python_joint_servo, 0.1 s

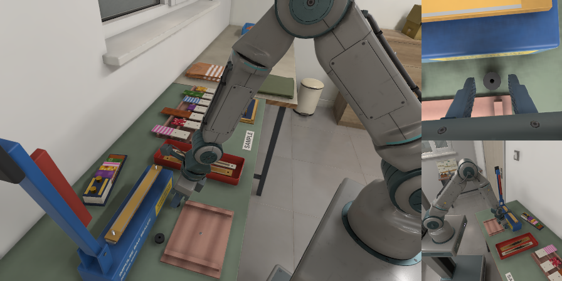R joints -19 41 1 121 -27 -2 22, 526 173 38, 31 14 -94, 42 -91 0, 42. Torso joints 558. Base. Camera 179 515 609, 47 -65 -59, -78 -62 7
arm.servo_j([-0.329, 0.718, 0.016, 2.114, -0.478, -0.043, 0.392])
arm.gripper.move(0.042)
torso.move(0.558)
base.move(0.000, 0.000, 0.000)

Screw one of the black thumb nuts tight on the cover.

arm.servo_j([-0.332, 0.729, 0.014, 2.111, -0.481, -0.052, 0.387])
arm.gripper.move(0.037)
